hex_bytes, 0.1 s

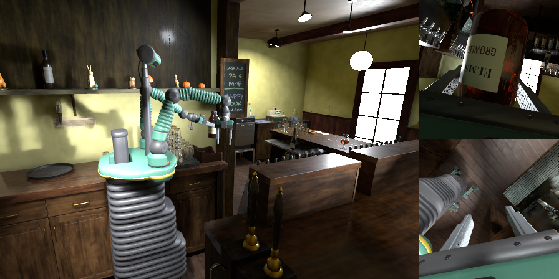R 92 373 1426, 0 100 0, 99 0 -12, 66. L 43 328 1791, 92 35 18, -20 0 98, 96. Base. Camera 732, 0 24 97, 100 -1 0

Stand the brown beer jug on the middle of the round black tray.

800800800800800800654800800800800800800379666800800
